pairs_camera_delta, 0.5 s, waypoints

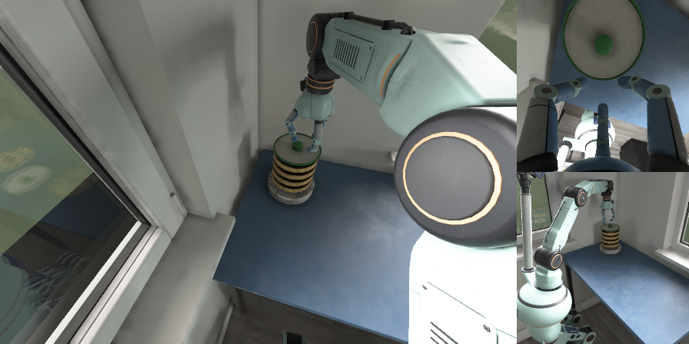R 136 -90 575, 0 66 75, 94 26 -23, 50, tips 0 -33 147, 29 16 147, -28 17 147. Base. Camera 1437, 0 -66 -75

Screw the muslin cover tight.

position x=+0 y=+5 z=-8 rotation rx=-0.4 ry=-0.2 rz=-0.2 thumb thumb_x=+0 thumb_y=+0 thumb_z=+0 index index_x=+1 index_y=+0 index_z=+0 middle middle_x=+0 middle_y=+1 middle_z=+0 | base forward=+0 left=+0 turn_left=+0.0
